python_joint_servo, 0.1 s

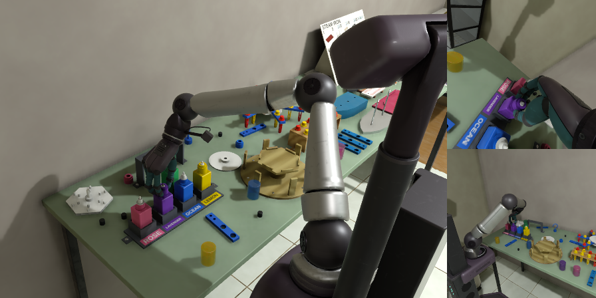R joints 44 50 63 87 -7 63 -83, 532 67 111, 0 -1 -100, -6 100 -1, 23, tips 14 27 125, 25 64 126, 6 65 125, -9 40 61, -20 40 55. Torso joints 606. Base. Camera -188 667 880, 53 -63 -56, -74 -67 5
arm.servo_j([0.768, 0.868, 1.102, 1.512, -0.128, 1.099, -1.456])
arm.gripper.move(0.023)
arm.move_thumb(0.014, 0.027, 0.125)
arm.move_index(0.025, 0.064, 0.126)
arm.move_middle(0.006, 0.065, 0.125)
arm.move_ring(-0.009, 0.040, 0.061)
arm.move_little(-0.020, 0.040, 0.055)
torso.move(0.606)
base.move(0.000, 0.000, 0.000)

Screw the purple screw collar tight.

arm.servo_j([0.837, 0.683, 1.039, 1.728, -0.012, 0.716, -1.118])
arm.gripper.move(0.008)
arm.move_thumb(0.017, 0.045, 0.120)
arm.move_index(0.023, 0.054, 0.123)
arm.move_middle(0.006, 0.058, 0.122)
arm.move_ring(-0.010, 0.041, 0.059)
arm.move_little(-0.021, 0.040, 0.053)
